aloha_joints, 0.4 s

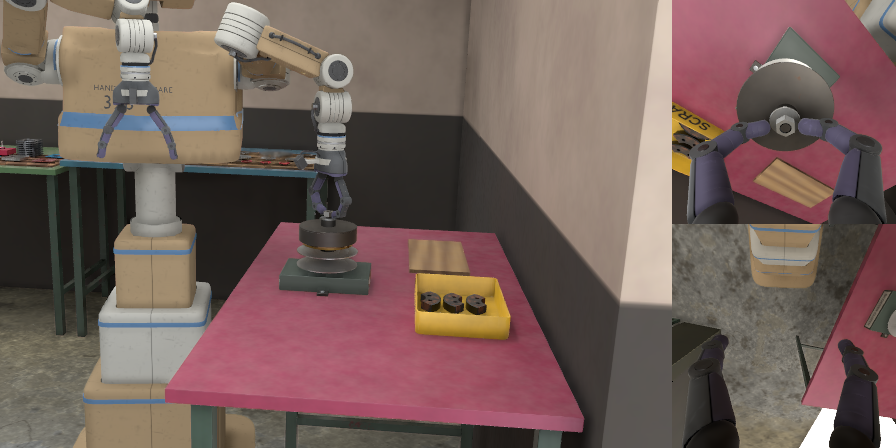R joints 127 -10 -98 98 -70 33 111, 284 7 280, 0 0 -100, 0 100 0, 126, tips 0 -74 146, 0 74 147. L joints 109 -17 112 121 67 6 -162, 307 409 150, 0 0 -100, -86 -51 0, 29, tips 0 23 130, 0 -22 130. Torso joints 539. Base. Camera 1871 270 513, -97 10 -23, 9 100 3
[1.906, -0.292, 1.963, 2.117, 1.163, 0.113, -2.826, 0.23, 0.000, 0.023, 0.130, 0.000, -0.022, 0.130, 2.218, -0.169, -1.708, 1.704, -1.224, 0.582, 1.933, 1.00, 0.000, -0.074, 0.146, 0.000, 0.074, 0.147, 0.539, 0.000, 0.000, 0.000]

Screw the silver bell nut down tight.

[1.947, -0.272, 2.009, 2.128, 1.113, 0.125, -2.038, 0.23, 0.000, 0.024, 0.130, 0.000, -0.023, 0.130, 2.217, -0.169, -1.708, 1.704, -1.223, 0.582, 1.934, 1.00, 0.000, -0.074, 0.146, 0.000, 0.074, 0.147, 0.539, 0.000, 0.000, 0.000]
